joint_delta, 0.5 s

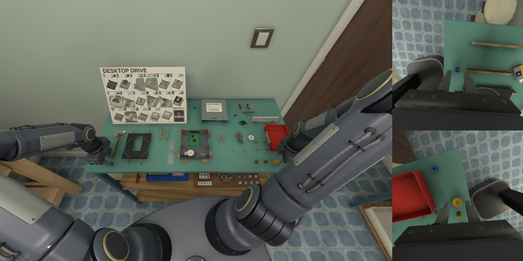R joints 46 19 -9 119 -18 28 -105, 250 -474 46, 0 1 -100, -91 42 0, 37. L joints 23 39 14 103 -44 43 -83, 453 292 38, 0 0 -100, 97 -25 0, 30. Torso joints 541. Base. Head -15 54. Camera 43 -19 724, 56 -15 -81, -26 -97 0

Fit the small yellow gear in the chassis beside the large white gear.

R497500498504497496505500 B500500500
